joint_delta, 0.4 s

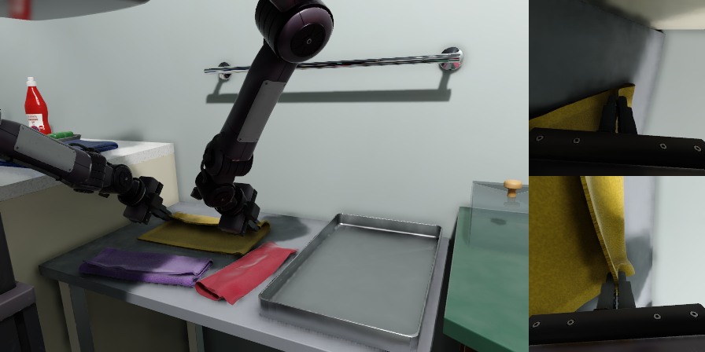R joints 53 -1 -130 53 -7 -50 45, 532 3 753, 74 0 -67, 67 0 74, 3. L joints -8 -2 11 72 -9 -16 -95, 516 266 753, 74 -1 -67, 67 0 74, 3. Torso joints 871. Base. Camera -257 -432 1104, 86 44 -25, 44 -90 -4

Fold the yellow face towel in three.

R496498495496506499500501 L499501500494500509499501 B500500500
